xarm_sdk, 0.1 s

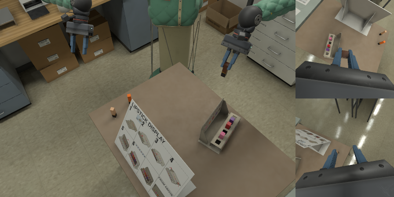R 736 -382 1254, 63 -11 -77, -18 -98 0, 50. L 739 277 1205, 53 -31 -79, -51 -86 0, 19. Base. Camera 1461 97 1931, -58 -15 -80, -14 99 -8
right.set_servo_cartesian([735.7, -382.2, 1254.3, -179.9, -39.9, -10.2])
right.set_gripper_position(388)
left.set_servo_cartesian([738.8, 277.3, 1205.2, -179.9, -37.9, -30.6])
left.set_gripper_position(148)
base.move(0.0, 0.0, 0.0)

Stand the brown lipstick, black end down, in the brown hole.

right.set_servo_cartesian([735.6, -382.2, 1254.2, -179.9, -39.9, -10.2])
left.set_servo_cartesian([766.2, 315.6, 1174.7, -179.7, -38.0, -30.6])
left.set_gripper_position(0)
base.move(0.0, 0.1, 0.0)
